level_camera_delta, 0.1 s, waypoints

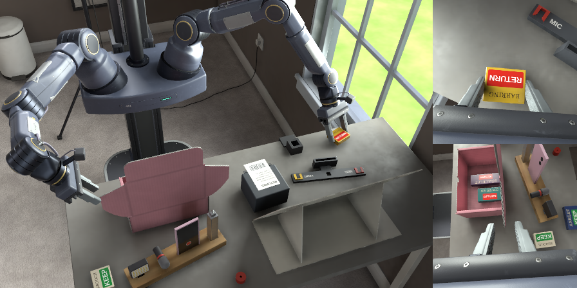R -318 953 731, 51 85 16, 31 0 -95, 34. L 457 1151 1163, 31 86 -40, -79 -1 -62, 64. Base. Camera 1179, 1 72 69, 100 -1 0

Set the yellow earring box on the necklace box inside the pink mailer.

R500500499500500500500 L497480498501500500495 B500500500
